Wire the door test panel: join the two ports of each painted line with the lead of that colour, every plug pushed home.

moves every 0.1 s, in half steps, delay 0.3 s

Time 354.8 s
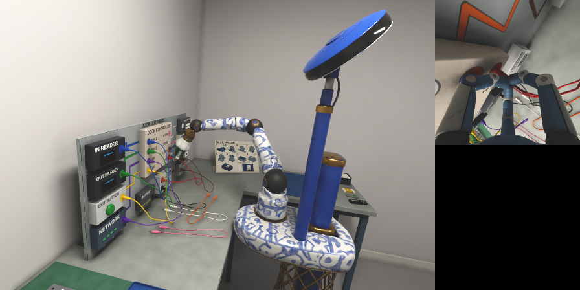C513 R440603580448584513582554478000t500495630i508505635m493506635e553546567

hold
R486500505
R492498502t500508493i477487478m522486479
R500496500500502500500t500499498i489494488m510493489
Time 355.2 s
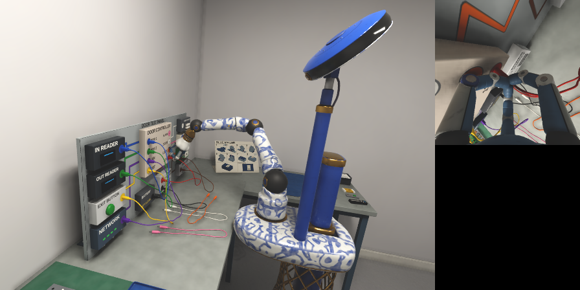C513 R440603580448584513582554478000t500495630i508505635m493506635e553546567

R504492500t500489501i504503495m495502496
R506486498t500487502i508506497m491505498
R514474495i509508499m490507499
R526464493500502500500t500491502m492505501
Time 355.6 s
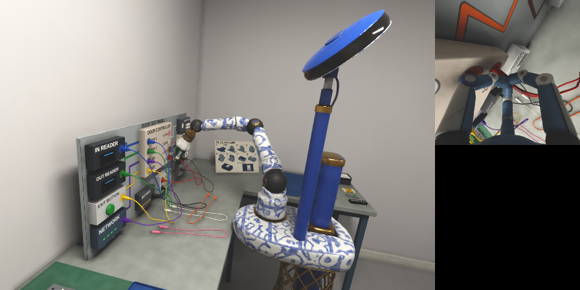C513 R440603580448584514581553477002t500492630i509503634m492504633e554545567

R557472485500514500500t500497501i503502501m497502501
R591484477500528500500
R611502470498544500500t500501500i499499500
R613522470498554498500
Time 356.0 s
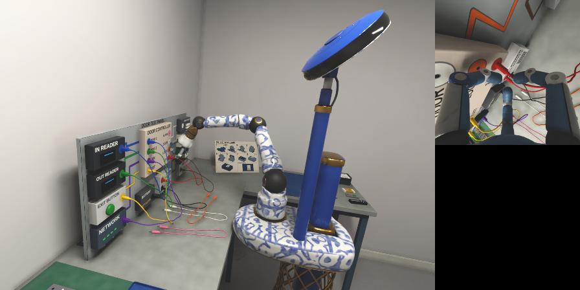C513 R447597579448584516580554474024t500480633i517510632m483510632e560539563

R607536472498560498500
R601544474498564498500
R595552475498564496500
R589556477498564496500
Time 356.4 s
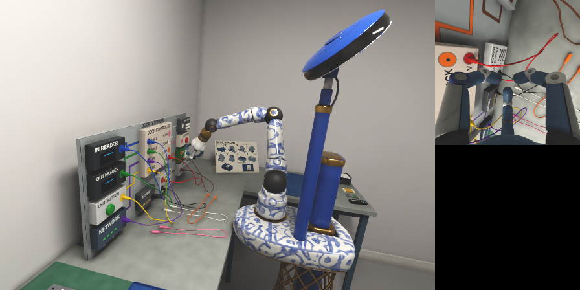C513 R471601573457584534565554446023t500481633i517510632m483510633e574522541

R585560479498564498500e463484414
R583566479498564498500e472496471
R579572480498562496500e482508541
R573580484500562496500e477520589
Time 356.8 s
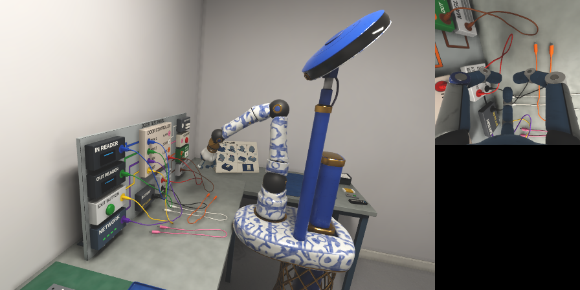C513 R489612569475585547537553424023t500481633i517510632m483510633e570515520

R563594486500562496500e455538623
R545604489500560498500e431558632
R506598500500552498500
R472580508500540498500
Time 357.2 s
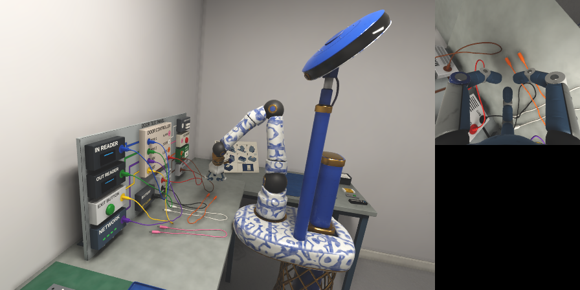C513 R508630565502585553495553415023t500481633i517510632m483510633e562519531

R464552508500522498500
R472526506500508500500
R484508503
hold
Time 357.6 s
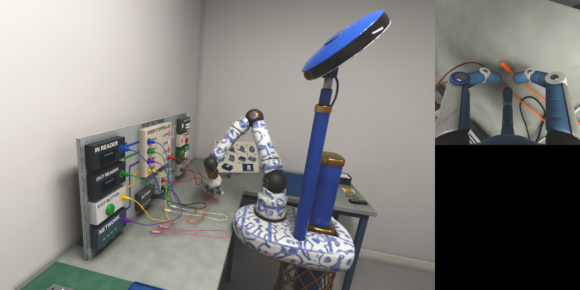C513 R505647566519585550471553420023t500481633i517510632m483510633e545533550

hold
hold
hold
hold
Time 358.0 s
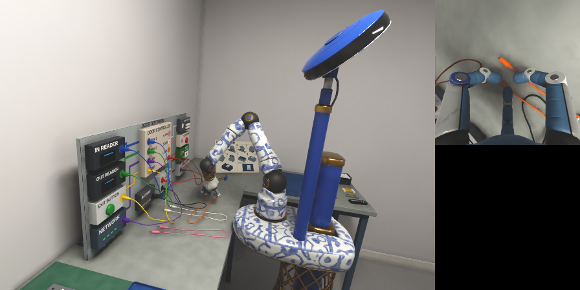C513 R503648567518585550470553421023t500481633i517510632m483510633e544535552

R502510508500498500500
R507520516500496498500
R511530521500492498500
R515536523500490500500
R511534517e499522524
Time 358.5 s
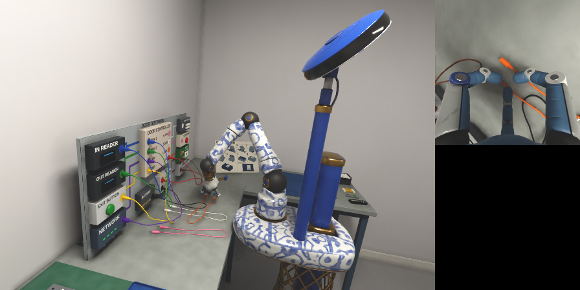C513 R504650568518585550471553420023t500481633i517510632m483510633e543536553

R507528510500496500500
R502520506
R502514502
hold
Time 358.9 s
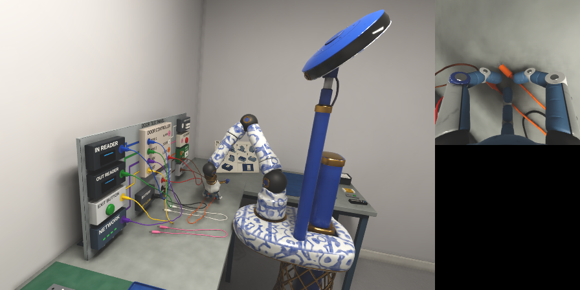C513 R506657572516585550475553419023t500481633i517510632m483510633e543540557

hold
hold
hold
hold
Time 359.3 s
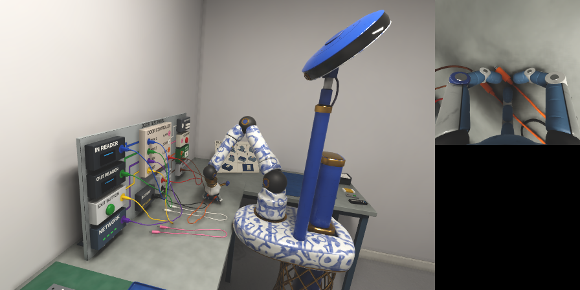C513 R506660572516585550476553419023t500481633i517510632m483510633e542541558

R500502500
hold
R500502500
R500502500502500502500
R500502500
R500502500500500500500
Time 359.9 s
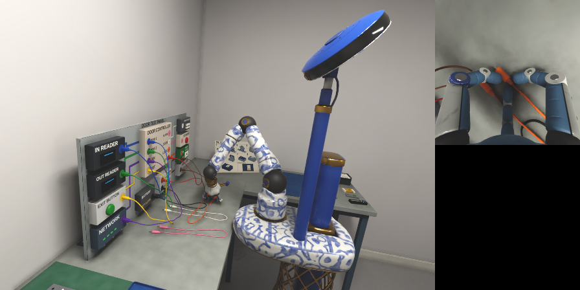C513 R506660572516585550476553419023t500481633i517510632m483510633e542542558

hold
hold
R500504500
R500506500t500503500i498499500m503498500
Rt500505500i496498500m504498500
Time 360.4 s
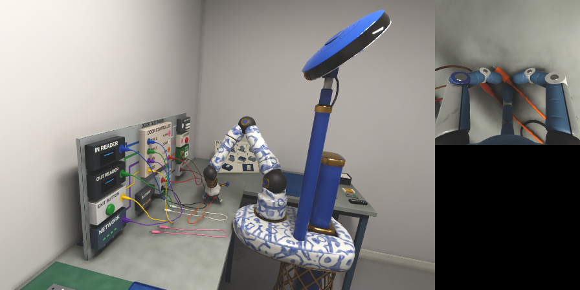C513 R506660572515585551476553419023t500481633i517510632m483510633e541542558

hold
Rt500499500i496499500m504498500
Ri496498500m504498500
Ri496498500m504498500
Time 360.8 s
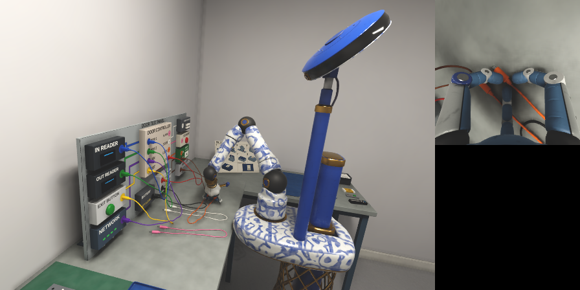C513 R506661572515585551476553419016t500484633i514508632m486508632e541542559

R502504502498502500500i496498500m504498500
Ri496498500m504498500
Ri496498500m500501500
Rt500502500i497499498m504499498
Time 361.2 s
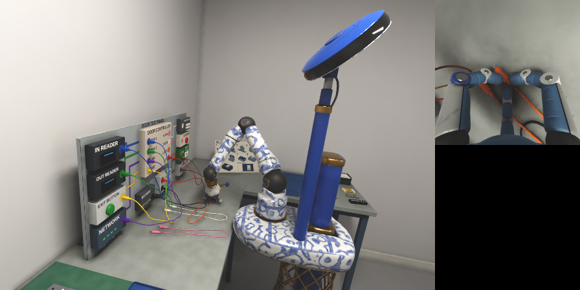C513 R506661572515585551475553419011t500483632i510505632m490505633e541542559

R500502500t500504499i495498497m505498497
R500496500
R500492500m505498497
R500486500t500503499i494498496m506497496
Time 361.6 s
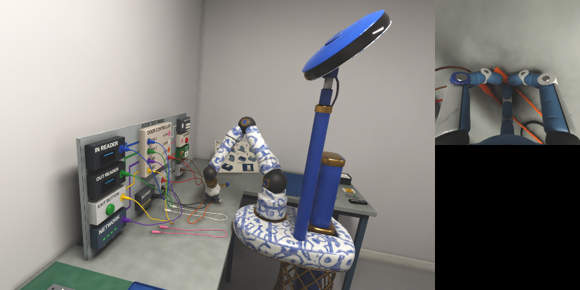C513 R506661572515585550475553419009t500483632i509504633m491505632e541542559

R500482500t500503499i493497496m507497496
R500474500t500503499i493497495m508497495
R500470500t500503499i492497495m509496495
R500472502t500503499i491496494m510496494
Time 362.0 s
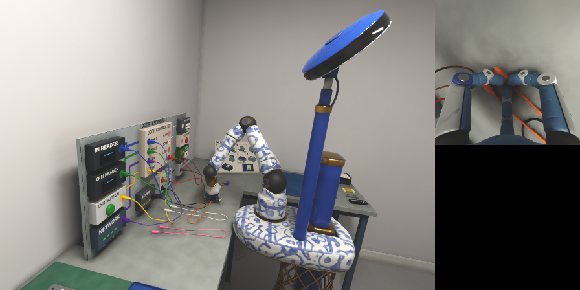C513 R506658572515585550475553419006t500487631i509503633m491504633e543540557

R500478500t500503499i489496493m511496493
R500488500t500503499m511496492
Rt500503499i487496492m512496492
Rt500504499i487496491m513496491
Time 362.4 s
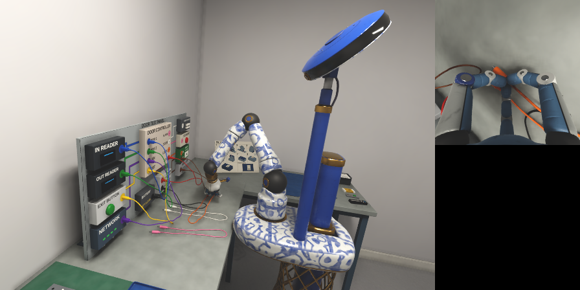C513 R506653572515585550475553419003t500490629i509501633m492502633e546536554

R500498500t500504498i486496490m514495490
R500496498t500505498i485495489m515495489
R498484494t500505497i484494488m516494488
R491464488t500506497e513482483
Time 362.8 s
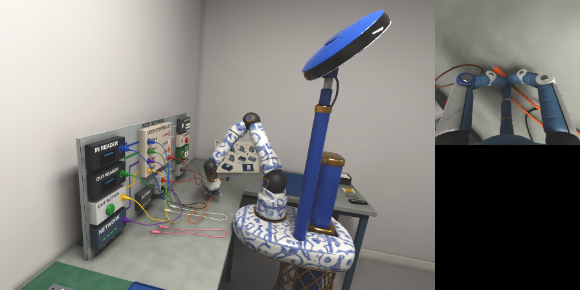C513 R506652572516585550475553419002t500491630i509501633m492502633e546536554

R481432481t500506496i483494486m517493486e522466467
R471404478t500507496i482493486m518493486e529456450
R457390480i481493485m519492485e527460448
R447390491500496500500t500508495i481492484m519492484e522470457
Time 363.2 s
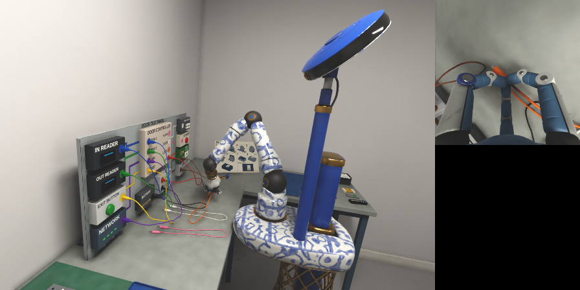C513 R504644570515585550475553419001t500491630i509501633m492502634e549531549

R444400499500472500500i480492483m520492483e528472460
R448414507502450500500t500509494i479492482m521491482
R453426511502438500500i478491481m522491481
R453436513502436500500t500510493m522491480
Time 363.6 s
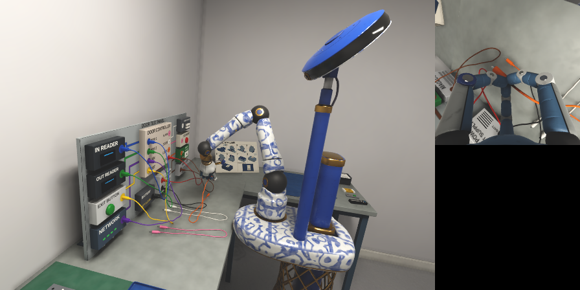C513 R494621567511585552482553417001t500491630i509501634m492502634e555524539

R453446515502436502500i477491479m523490479e543488480
R453452515502436502500t500511492i476490478m523490478e544496498
R453454515504436502500e541504522
R451458517504436502500t500512492i475490477m525489477
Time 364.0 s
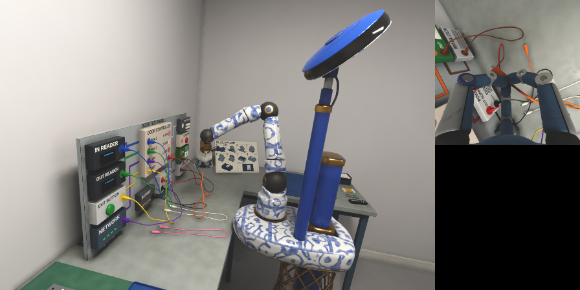C513 R483607570487584552521554418001t500492630i509501634m492501634e564519532

R447464519502434502500
R443466521500434504500
R439470521500436504500
R433474522502438504500t500513490i475489475m525489475
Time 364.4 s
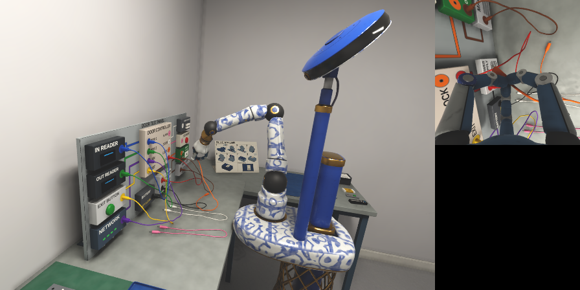C513 R471598572464584541557555439000t500492630i508501634m492501634e572523542

R429482520502442502500
R433488520500452502500
R449496515500472502500
R464498508502488502500
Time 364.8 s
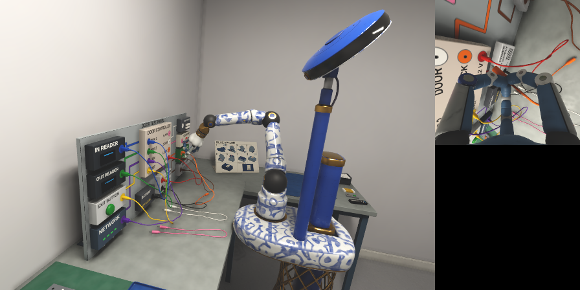C513 R456592576448583521577556470000t500492630i508501634m492502635e570537562

R482498501t500511492i476490478m524489478
Rt500508494i480492483m520492483
hold
hold
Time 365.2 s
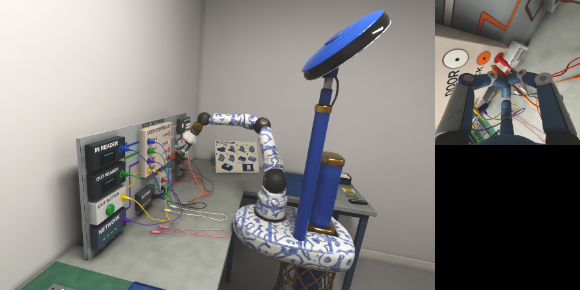C513 R448591578445583514580556481000t500492630i508501634m492501635e563543567

hold
hold
hold
hold
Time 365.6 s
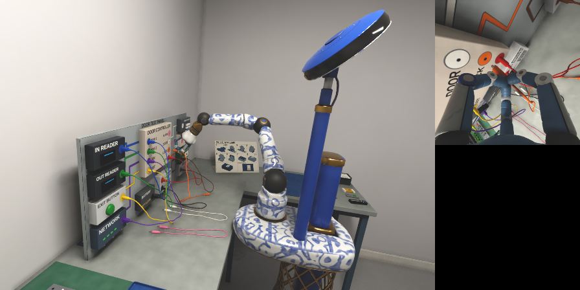C513 R448591578445582514580557481000t500492630i508501634m492501635e563543567

hold
hold
hold
R494498504
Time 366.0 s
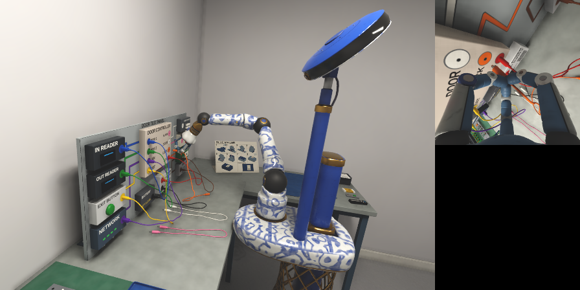C513 R448591578445582514580557481000t500492630i508501634m492501635e564543567

R490498507498498502500
R486498507
R486498509500498502500
R488498505500498502500
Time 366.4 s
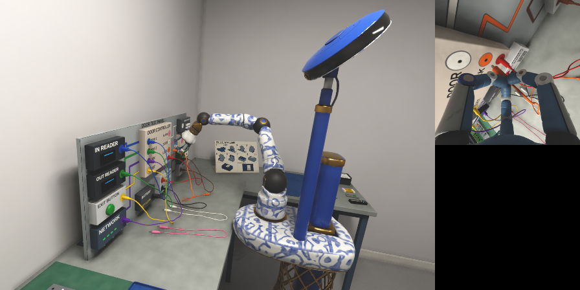C513 R447591579444582513580557481000t500492630i508501634m492501635e563544568

R490500501
R492502500
R492504498
R492506498
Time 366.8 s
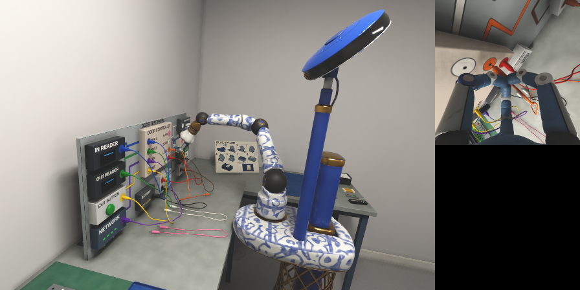C513 R444591580443582512579558482000t500492630i508501634m492501635e561545569

R492506498
R492502500
R492498502t500510493i478491480m522490480
R492498502t500511492i476490478m524489478
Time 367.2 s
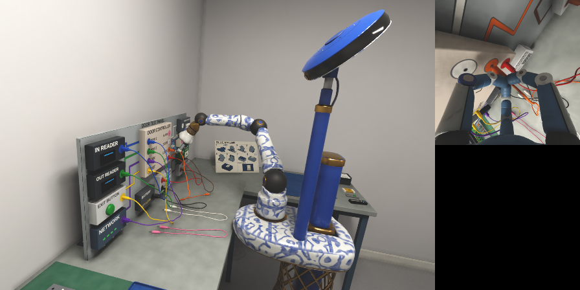C513 R442592580443581512579558482000t500492630i508501635m492502635e559546569

Rt500513490i475488475m525488475
hold
hold
R490496503
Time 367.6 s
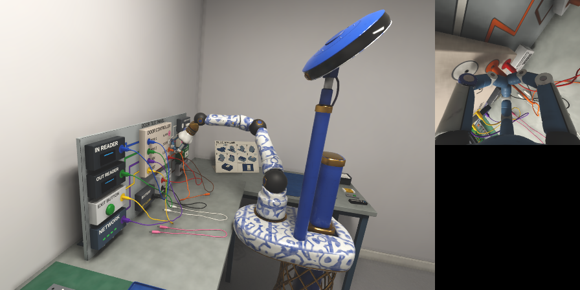C513 R442591580443582512580558482000t500493630i508502635m492502635e558546569

R484494505
R480496505
R476498505
R478500505
R476500505t500511491i474486475m526486475
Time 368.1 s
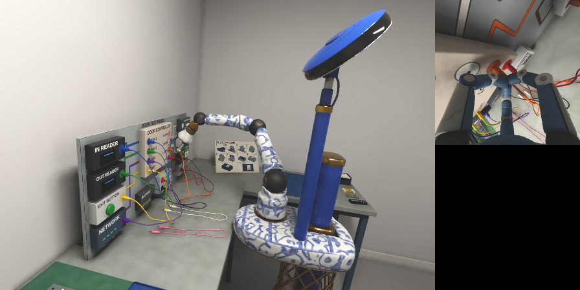C513 R441591580444582512580558482000t500493630i508502635m492503635e556546569

R476502503
R478504503
Rt500510491
R482500505
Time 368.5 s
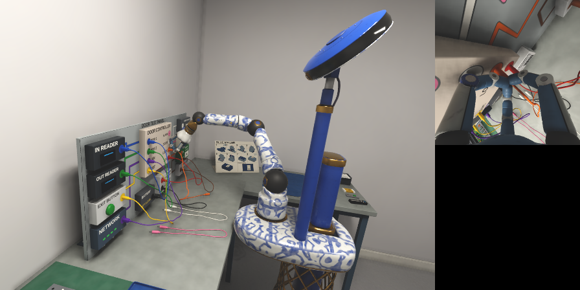C513 R440590580444582512580557482000t500495630i508505635m492505635e555547569

hold
Rm527484474
hold
hold
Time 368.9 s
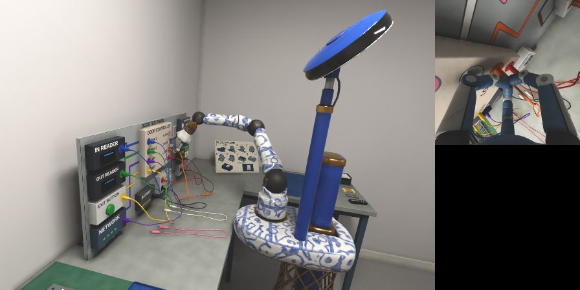C513 R440590580444582512580557482000t500496630i508505635m492505635e555547569

R492498502t500508492i476486477m524486477
R500496500500500500500t500499498i488493488m512492488
R504492500t500489501i503502495m497502495
R506486498t500486502i508506497m491505497
R514476497t500488503i509507498m490507498
R530468494498502500500
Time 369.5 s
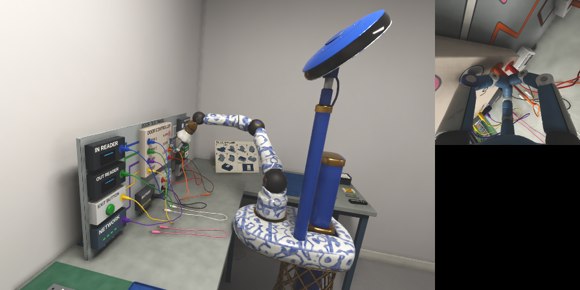C513 R440590580444582512580557482000t500493630i508503635m492504635e556546568

R559472487498516500500i503502501m497502501
R587484481500532500500
R603500474500546498500
R603518476498556498500m501500500e567428412
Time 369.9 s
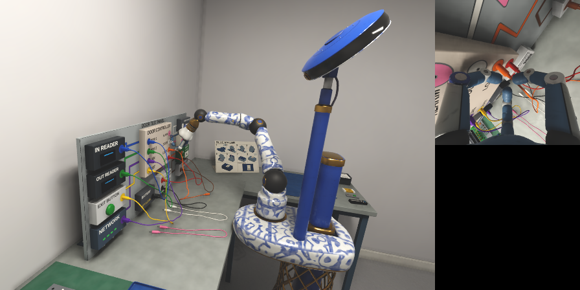C513 R445585580444582513579558480023t500481633i517510632m482510632e563541566

R595530481498562498500e545436405
R589534483498562496500
R581538484498562496500
R575544486498564496500
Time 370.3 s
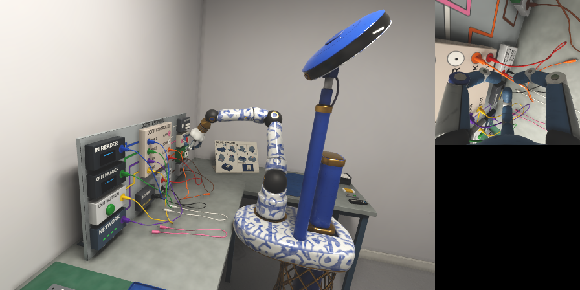C513 R464586576450582529569558457024t500480633i517510632m483510633e576529553

R571548488498564496500
R566548492498562498500
R556548493498556498500
R548548495498550496500e447490441
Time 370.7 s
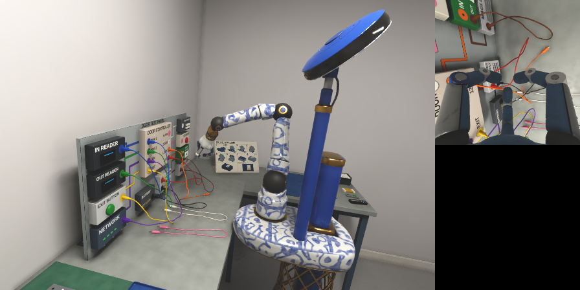C513 R484596573472583549539556427023t500480633i517510632m483510632e577517529

R542550498496550498500e458500492
R540558500496554498500e469516562
R538572504498558496500e464530604
R529582508498560496500e448544611
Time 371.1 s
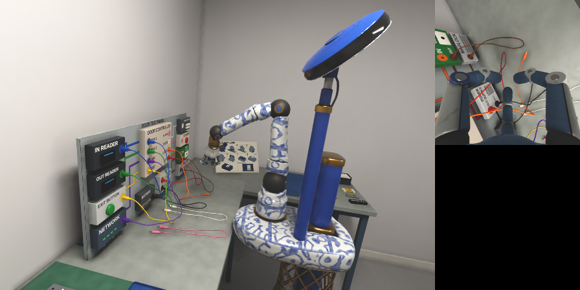C513 R497607572495583555507555417023t500480633i517510632m483510632e568515519

R515586511498560498500e434554608
R499588514500562498500e423568600
R479588519500562500500e415582591
R455586522500562500500e410594577
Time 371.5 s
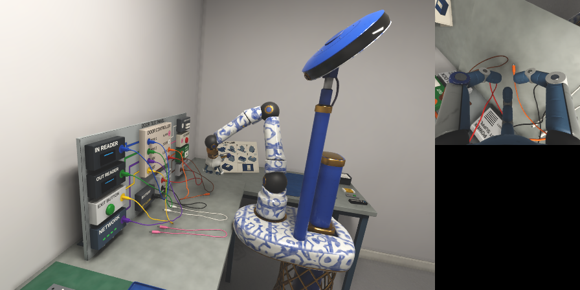C513 R505622573518585550471553421023t500480633i517510632m483510632e557524541

R437576525500558500500e409598559
R425558524500548500500e416592539
R429538522500536502500
R449520515500520502500
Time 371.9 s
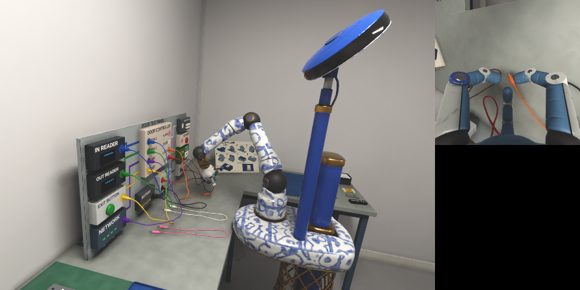C513 R500639577537585538442553439023t500480633i517510632m483510632e543538555

R468508508
hold
R496498500
hold
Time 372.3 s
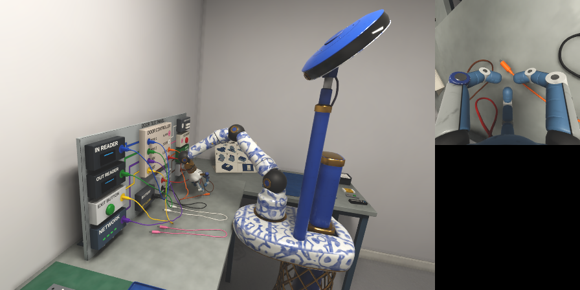C513 R486648581547584526427554458023t500480633i517510632m483510632e527556561

hold
R500500500500500502500
hold
hold
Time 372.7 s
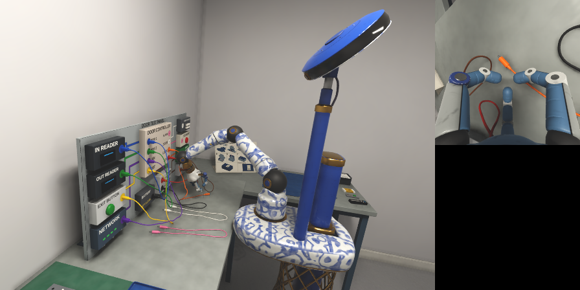C513 R485648581546585526427553457023t500480633i517510632m483510632e527556561

hold
hold
R500498500
hold
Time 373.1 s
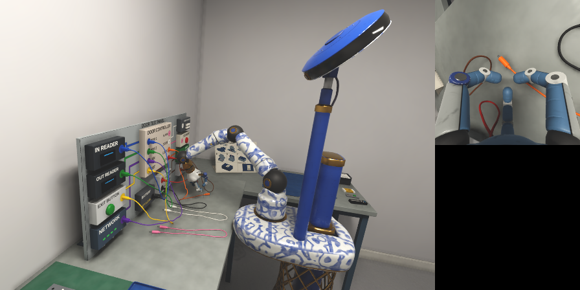C513 R485649581546585526426553457023t500480633i517510632m483510632e527556561

R502504502
R510514505500502500500
R519524511500504500500
R525532515500504500500
R525536515502504500500
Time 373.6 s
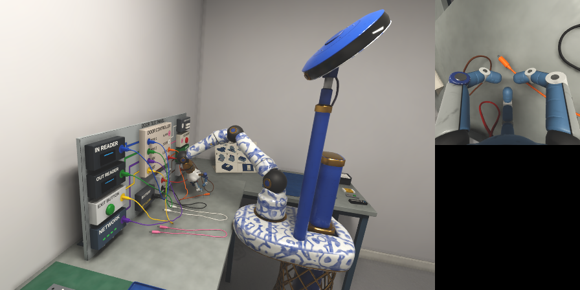C513 R486650582546585526426553458023t500480633i517510632m483510632e527556561

R519534509502504500500
R508526506
R504518502
R502510500
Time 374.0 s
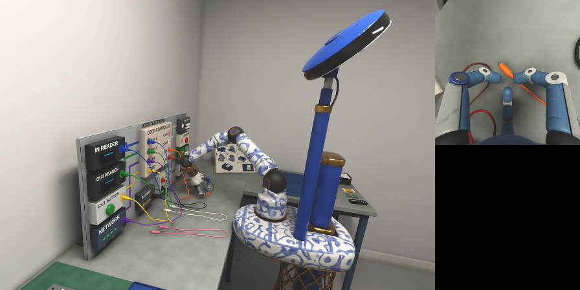C513 R490657584547585525425553460023t500480633i517510632m483510632e528558564

R500504500
hold
hold
hold
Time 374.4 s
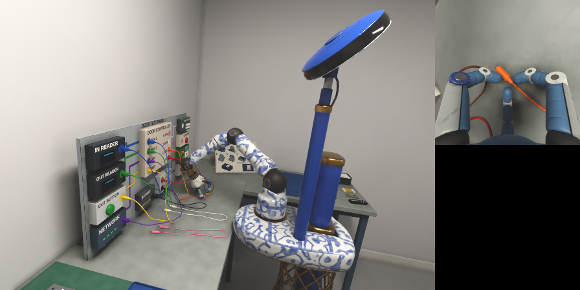C513 R491660585547585525425553461023t500480633i517510632m483510632e528560564

hold
R500500500
R500502500
R500504500
hold
R500502500
hold
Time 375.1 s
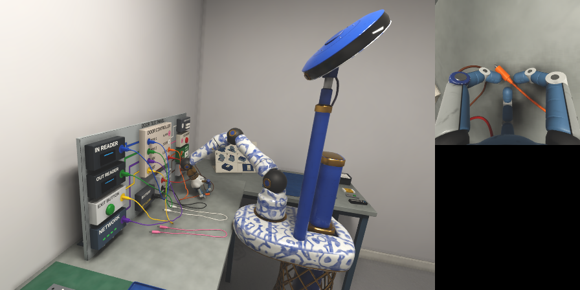C513 R491660585547585525425553461023t500480633i517510632m483510632e527560564

R500502500
hold
Ri500500501
Rm500500501
hold
R502504500
R504508500498500498500t500503499i497499500m502499500
Rt500505499i496498500m505498500
Rt500505500i496499501
Rt500499500i496499500
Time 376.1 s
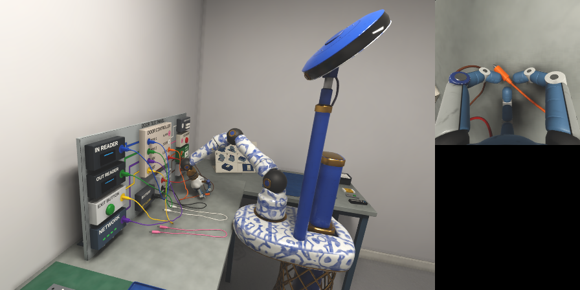C513 R491661584546585525425553460022t500480633i516509632m483508632e527560564

Ri495498500m505499500
Rm504498500
Ri496498500m505499500
Ri496498500m505499500
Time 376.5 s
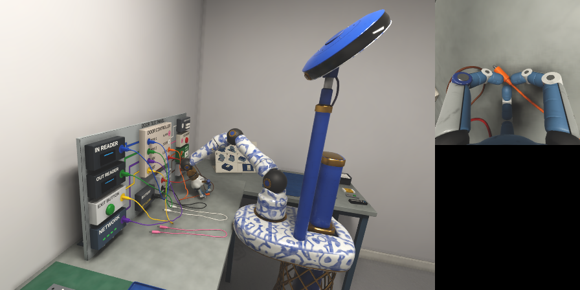C513 R491661584547585524425553460014t500483632i512507632m487506632e527561564

Ri500501500m505499500
Rt500504499i495498497m504499497
Rm505499496
R502498500
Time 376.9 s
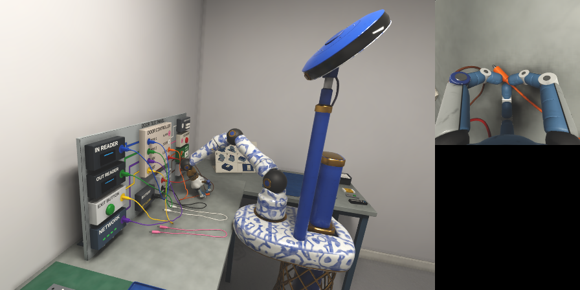C513 R491661584547585524425553460009t500482632i509504633m491504633e527561564

R500492500
R500486500t500502500i494498497
R500482500t500502499i493497496m506498496
R500476500t500503499i492497495m507497496
